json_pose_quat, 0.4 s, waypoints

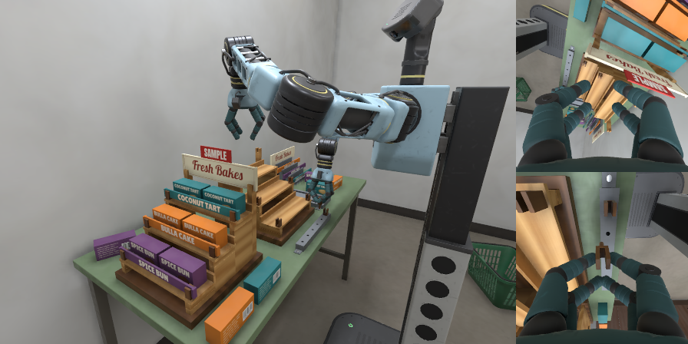R 317 -56 92, 0 24 -97, -100 2 0, 11, tips 18 -13 130, 19 15 131, -19 5 127, -19 -5 127. L 443 282 407, 9 -23 -97, 93 37 -1, 30, tips 19 23 131, 19 -23 131, -19 -23 131, -19 23 131. Base. Camera 6 907 532, 51 -80 -31, -85 -53 0
{"right": {"position": [0.317, -0.056, 0.092], "rotation": [0.086, -0.696, 0.707, 0.084], "gripper": 0.011, "thumb": [0.018, -0.013, 0.130], "index": [0.019, 0.015, 0.131], "middle": [-0.019, 0.005, 0.127], "ring": [-0.019, -0.005, 0.127]}, "left": {"position": [0.443, 0.282, 0.407], "rotation": [0.100, 0.555, 0.823, -0.071], "gripper": 0.030, "thumb": [0.019, 0.023, 0.131], "index": [0.019, -0.023, 0.131], "middle": [-0.019, -0.023, 0.131], "ring": [-0.019, 0.023, 0.131]}, "base": [0.000, 0.000, 0.000]}

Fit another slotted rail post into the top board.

{"right": {"position": [0.452, -0.089, 0.185], "rotation": [0.076, -0.697, 0.706, 0.096], "gripper": 0.000, "thumb": [0.018, 0.008, 0.120], "index": [0.019, -0.019, 0.111], "middle": [-0.019, -0.016, 0.114], "ring": [-0.019, 0.017, 0.114]}, "left": {"index": [0.019, -0.024, 0.131]}}
